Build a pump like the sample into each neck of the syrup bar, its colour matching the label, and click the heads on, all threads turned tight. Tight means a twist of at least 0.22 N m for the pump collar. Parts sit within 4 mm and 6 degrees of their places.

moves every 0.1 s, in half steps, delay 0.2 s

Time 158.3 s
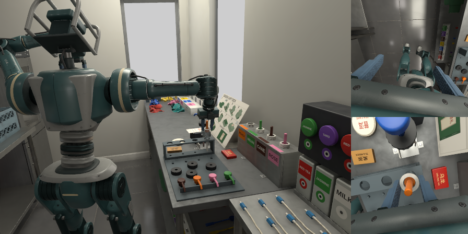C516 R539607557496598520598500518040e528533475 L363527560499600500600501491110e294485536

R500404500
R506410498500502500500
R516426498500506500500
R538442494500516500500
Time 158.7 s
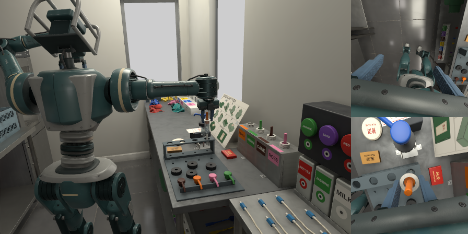C516 R540592557496598521598500518040e527533472 L363527560499600500600501491110e294485536

R562454490498526501500
R584456486498536501500
R599452485500542500500
R605450485502544499500
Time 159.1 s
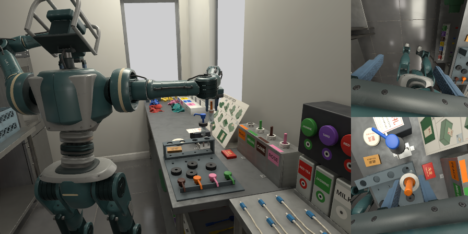C516 R548578556499598520600500506040e528532473 L363527560499600500600501491110e294485536

R605450485499544498500
R603450483499544498500
R593456485499540498500e498488563
R574464487499532498500e496480557 Le498498501
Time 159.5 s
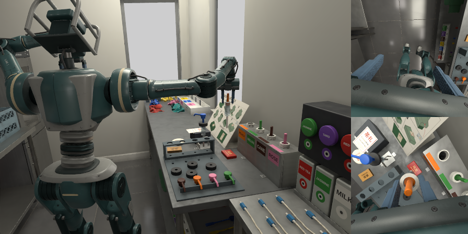C516 R571567552505598520596501474040e528532481 L363527560499600500600501491110e294485536

R550476492499520498500
R526488497499510498500
hold
hold
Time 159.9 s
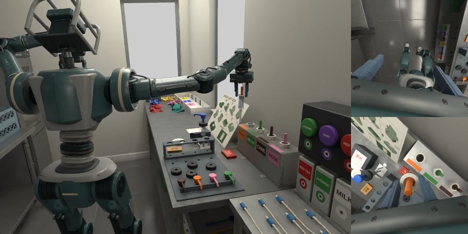C516 R587559549509598518588501452040e528529493 L363527560499600500600501491110e293485537

hold
B500499500
B502495500
B504487500
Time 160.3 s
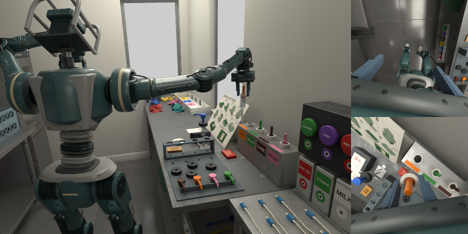C516 R588559549510598518587500450040e527528494 L363527560499600500600501491110e293485537

B505480500
B506476500
B506477500
B505483500
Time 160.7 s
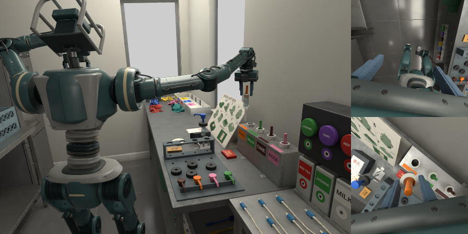C516 R594559551510598518587500450040e532528495 L369527561500600500600500491110e298485537

hold
hold
hold
hold
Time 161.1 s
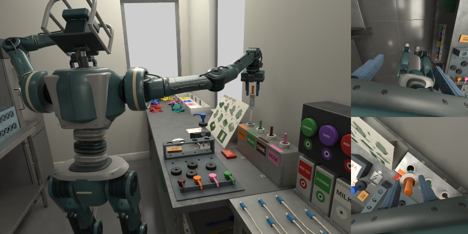C516 R601559552510598518587500450040e540528497 L376527562499600500600501491110e306485539

hold
hold
hold
hold
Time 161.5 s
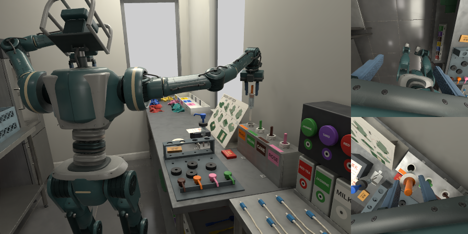C516 R600559552510598518587500450040e539528496 L375527562499600500600501491110e306485539

hold
hold
R505510507
R509522514
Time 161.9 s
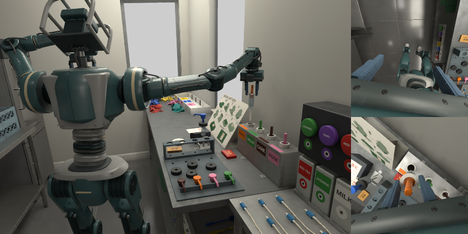C516 R600559552510598518587500450040e540528496 L375527562499600500600501491110e306485539

R508536510
R504546505
R504556499
R502562499
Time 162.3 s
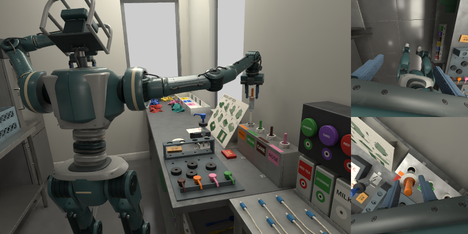C516 R601565554510598518587500451040e539529498 L375527562499600500600501491110e306485539

R500554500
R500536500
R498518501
hold
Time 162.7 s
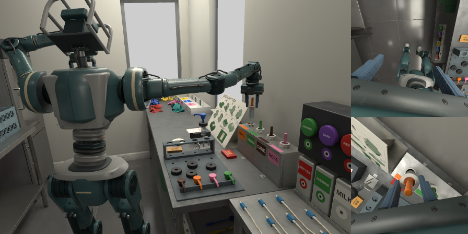C516 R602577554510598518587500451040e540533495 L375527562499600500600501491110e306485539

hold
hold
R499512498
R497528499
R499542498
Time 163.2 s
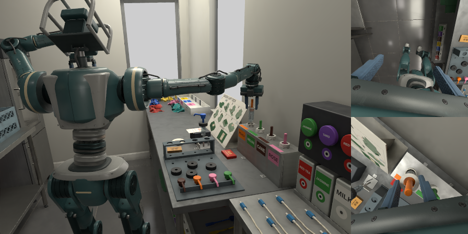C516 R601579554510598518587500451040e540533495 L375527562499600500600501491110e306485539

R499550498
R500556500
R500556500
R500552500
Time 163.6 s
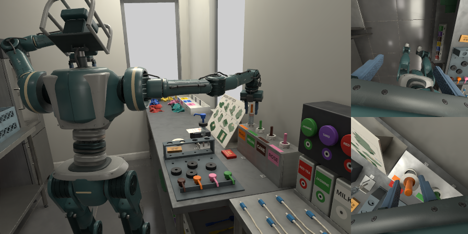C516 R601587553510598518587500451040e540535493 L375527562499600500600501491110e306485539

R500542500
R500522500
R500506500
hold
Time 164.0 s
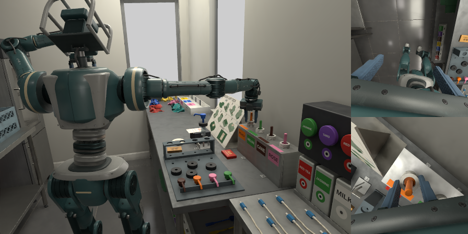C516 R601598553510598518587500451040e540537494 L375527562499600500600501491110e306485539

hold
R500500500500500500512
hold
hold
hold
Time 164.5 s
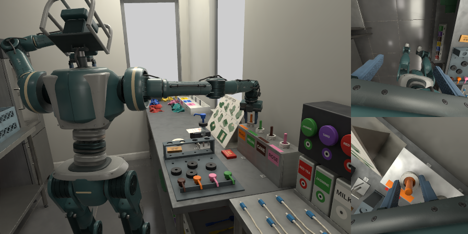C516 R601599553510598518587500451046e540537494 L375527562499600500600501491110e306485539

hold
hold
R500480500
R500460500500504500500
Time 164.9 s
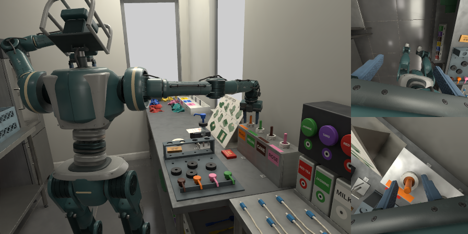C516 R601599553510598518587500451052e540537494 L375527562499600500600501491110e306485539

R499442498496520501500
R499432496491534505500
R497442499492536507500
R499462498493530505500
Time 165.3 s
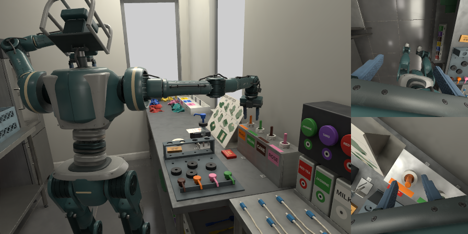C516 R601592553511598516584500445052e540536494 L375527562499600500600501491110e306485539

R499482498496516501500
hold
R500500500
hold
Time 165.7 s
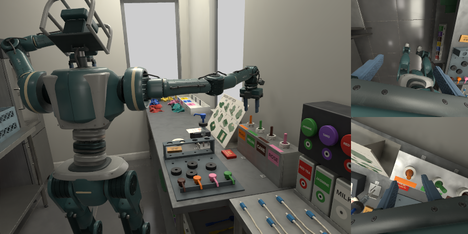C516 R601582553510599510570500429052e539534498 L375527562499600500600501491110e306485539

B499500500
B493498500
B481495500
B467491500
B455488500
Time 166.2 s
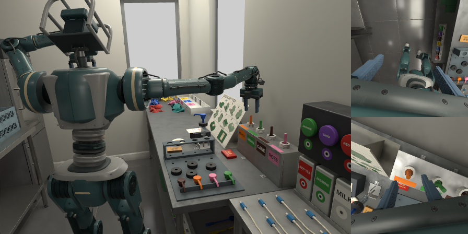C516 R601582552510599509570500429052e540534497 L375528562499600500600500491110e306485538

B447485500
B443484500
B443484500
B447486500
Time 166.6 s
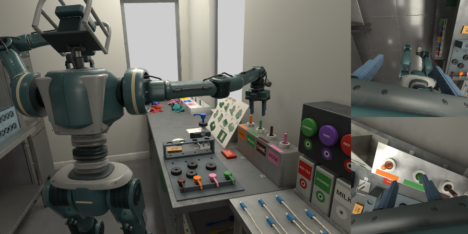C516 R604582533510599509570500429052e543534478 L379527543499600500600500491110e309485519

B455488500
B465490500
B477493500
B490497500
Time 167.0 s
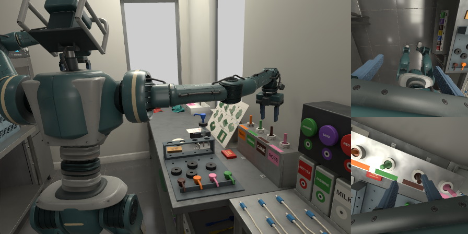C516 R609582509510599510570500429052e547534454 L383527518499600500600501491110e313485495

hold
R498500505498500501500
hold
hold
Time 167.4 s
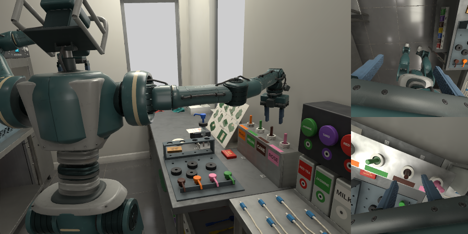C516 R610582502510599510570500429052e549534448 L384527512499600500600501491110e315485489

hold
hold
hold
R478508499500502500513
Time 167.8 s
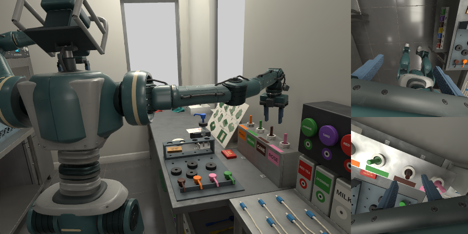C516 R610582503510599509570500429052e548534449 L384527512499600500600501491110e315485489

R451518501498506501500
R423530499499510503500
R400538501499514503500
R389544499498514505500
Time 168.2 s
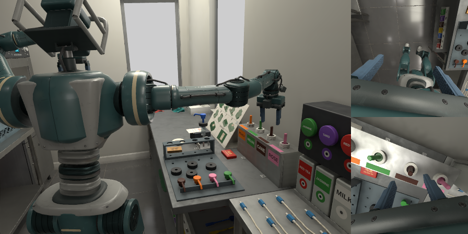C516 R605584503510599508569499427064e549534443 L384527512499600500600501491110e315485489

R383546501498514505500
R381546501498516505500
R383544501500516504500
R384544503500514504500
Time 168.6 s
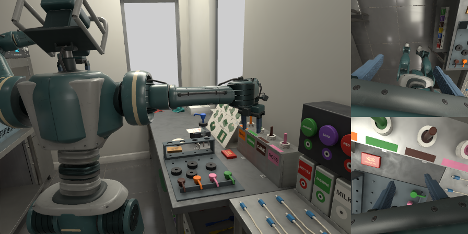C516 R581593503508599506561500421065e549532430 L384527512499600500600501491110e315485489

R386544502498514505500
R384546503498514505500
R384546503499516503500
R386544502499516503500
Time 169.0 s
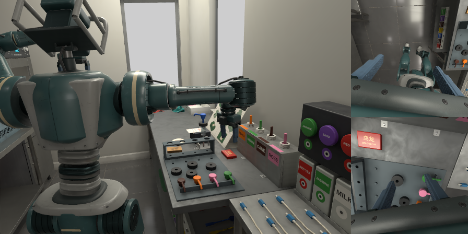C516 R555603503506600504551500414065e549532428 L384527512499600500600501491110e315485489

R383544501498514505500
R381546501498514505500
R386546502500516504500
R386544502500516504500e494530564
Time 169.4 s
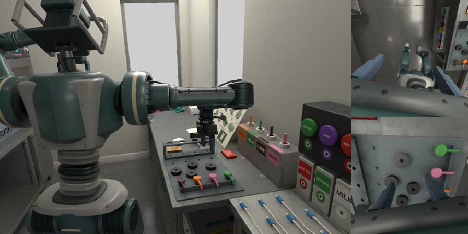C516 R529613503504600502542500409065e549535434 L384527512499600500600501491110e315485489

R387542501499514503500e487538573
R405538503499512503500e484538566
R423540501497510503500
R456538501499506503500
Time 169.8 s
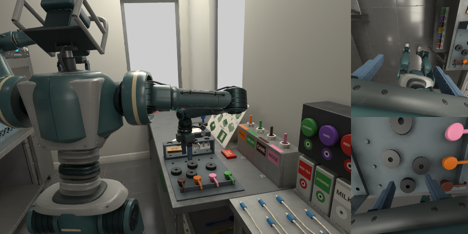C516 R504623503502600501531500405065e548543448 L384527512499600500600501491110e315485489

R480536499
R496522500
hold
hold
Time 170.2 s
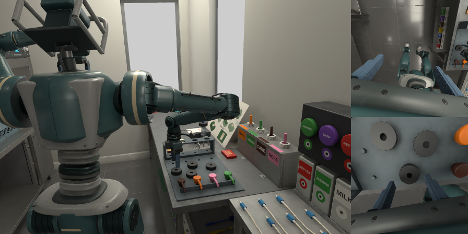C516 R493631503500600499526499404065e545550457 L384527512499600500600501491110e315485489

hold
hold
R500514500
R501528502
R500534500
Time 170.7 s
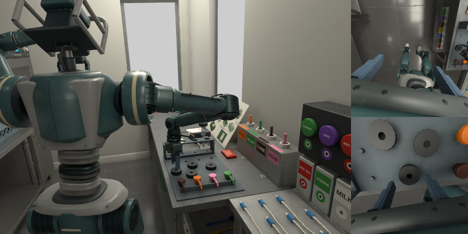C516 R493633503500600500526500404065e545550457 L384527512499600500600501491110e315485489

R500532500
R502530499
R501526497
R500514500
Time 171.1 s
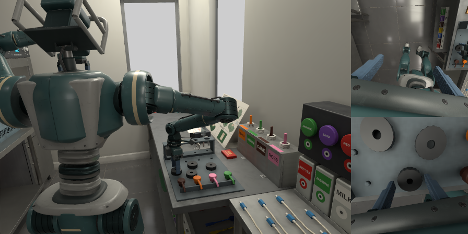C516 R493640503500600499526500404065e543553458 L384527512499600500600501491110e315485489

hold
R500500500
hold
R500500500500500500484
hold
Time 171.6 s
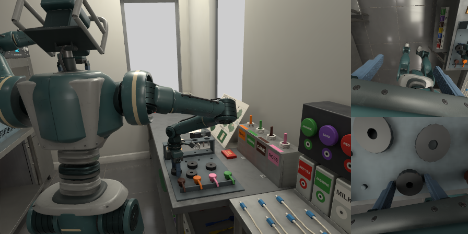C516 R493642503500600500526500404065e543554459 L384527512499600500600501491110e315485489

hold
hold
R500496500
R502480499
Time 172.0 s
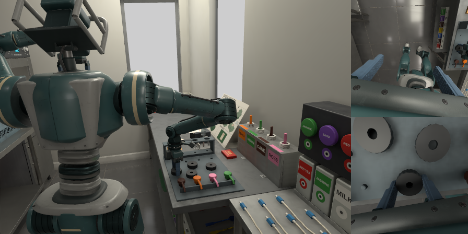C516 R493642503500600500526500404052e543554459 L384527512499600500600501491110e315485489

R508464499500502500500
R518462498500504500500
R532466495500506500500
R555464488500510500500
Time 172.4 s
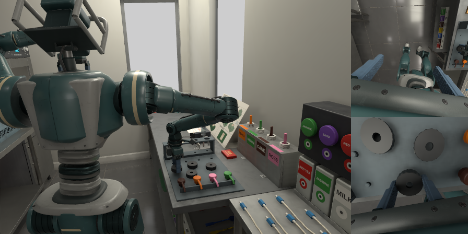C516 R494637503500600500526500403052e544552457 L384527512499600500600501491110e315485489

R577458482500512500500
R593454481500516500500
R601450480500518500500
R606448480500518500500
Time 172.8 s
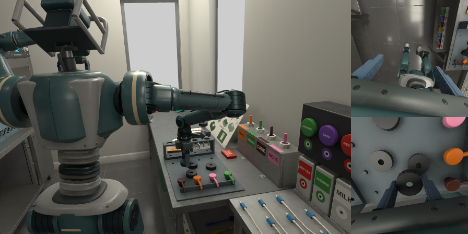C516 R508629500500600500518500402052e548545447 L384527512499600500600501491110e315485489

R603448479500516500500
R603448479500516500500
R603450479500518500500
R603450479500518500500e494484455
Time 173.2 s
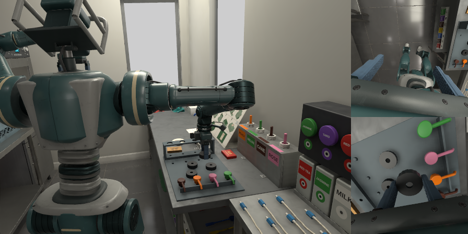C516 R531617496500600500505500400052e549534431 L384527512499600500600501491110e315485489

R603448479500516500500
R601450478500516500500
R602450477497518499500
R603448479497518499500
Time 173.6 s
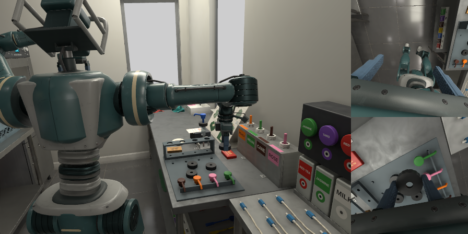C516 R554606491499600501492500400052e548529421 L384527512499600500600501491110e315485489

R604448481499516498500
R603450479500516500500
R601450480500518500500
R601450480499518498500
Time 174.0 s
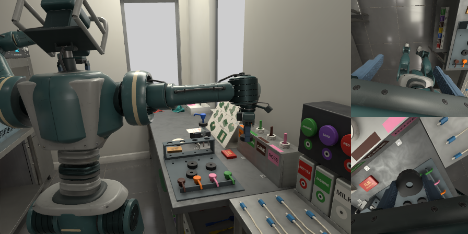C516 R577594487500600500479500402052e547528419 L384527512499600500600501491110e315485489

R602450481499516498500
R602450481499516498500
R594454482499516498500
R574466486499512498500
